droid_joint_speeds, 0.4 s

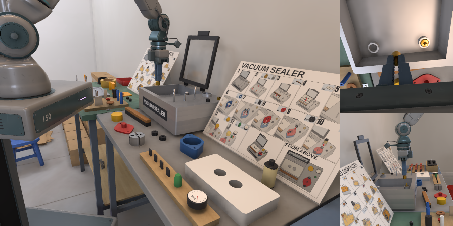R joints -42 33 7 105 -6 42 18, 399 369 168, 0 0 -100, 57 -82 0, 7. Torso joints 499. Camera 560 -583 337, -10 94 -32, 99 12 3

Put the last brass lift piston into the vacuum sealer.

[-0.25, 0.25, -0.02, -0.06, -0.06, -0.20, 0.23, 1.00, 0.000]
